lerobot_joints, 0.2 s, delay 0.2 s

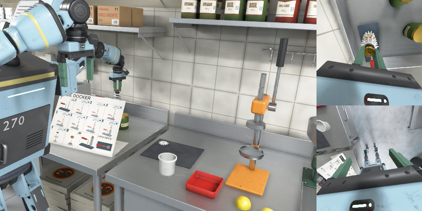R joints 136 12 -79 72 -63 115 -112, 428 -52 491, 0 0 -100, 0 -100 0, 110. L joints 16 119 -99 53 5 67 61, -19 849 208, -1 0 -100, -38 -92 1, 27. Torso joints 491. Base. Camera 1030 -730 684, -40 87 -29, 90 43 5
{"right_j1.pos": 136.2, "right_j2.pos": 12.5, "right_j3.pos": -78.7, "right_j4.pos": 71.6, "right_j5.pos": -63.3, "right_j6.pos": 115.3, "right_j7.pos": -111.5, "right_grip.pos": 100, "left_j1.pos": 16.5, "left_j2.pos": 119.4, "left_j3.pos": -99.1, "left_j4.pos": 52.9, "left_j5.pos": 5.1, "left_j6.pos": 66.6, "left_j7.pos": 60.9, "left_grip.pos": 25, "t1.pos": 491.0, "forward.pos": 0.0, "left.pos": 0.0, "turn_left.pos": 0.0}

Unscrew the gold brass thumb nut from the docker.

{"right_j1.pos": 136.1, "right_j2.pos": 12.6, "right_j3.pos": -78.7, "right_j4.pos": 71.6, "right_j5.pos": -63.3, "right_j6.pos": 115.3, "right_j7.pos": -111.6, "right_grip.pos": 100, "left_j1.pos": 6.3, "left_j2.pos": 119.2, "left_j3.pos": -100.6, "left_j4.pos": 54.0, "left_j5.pos": 17.7, "left_j6.pos": 67.1, "left_j7.pos": 106.4, "left_grip.pos": 0, "t1.pos": 491.0, "forward.pos": 0.1, "left.pos": 0.0, "turn_left.pos": 0.0}
